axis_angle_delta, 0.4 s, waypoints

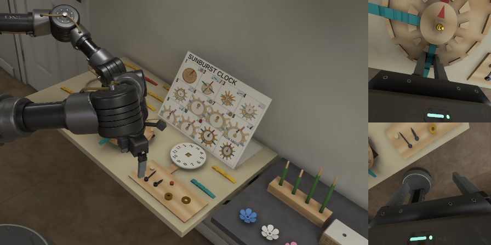R 461 -331 197, 0 0 -100, 0 -100 0, 110. L 535 -33 50, 0 1 -100, 27 -96 -1, 21. Base. Camera 29 -1175 1138, 45 63 -63, 85 -51 10

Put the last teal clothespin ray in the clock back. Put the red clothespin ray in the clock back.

right position: 0.0 0.0 0.0
left position: 0.0 0.0 1.2; rotation: -1.00 0.02 0.02 0.1
